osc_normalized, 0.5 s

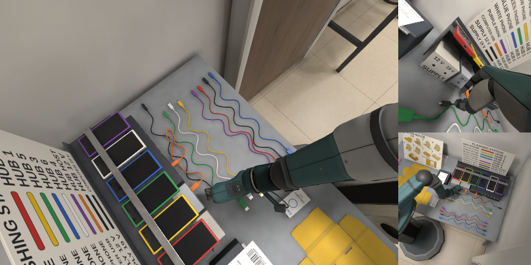R 329 489 57, 25 16 -96, 32 92 24, 10, tips 15 29 124, 15 65 125, 6 44 74. Base. Camera 319 520 719, 27 -15 -95, -61 -79 -5

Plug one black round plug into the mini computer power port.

[-0.010, -0.020, 0.002, -0.250, -0.615, 0.553, 0.78, 0.000, 0.000, 0.000, 0.000, 0.000, 0.000, 0.000, 0.000, 0.000, 0.000, 0.000, 0.000]
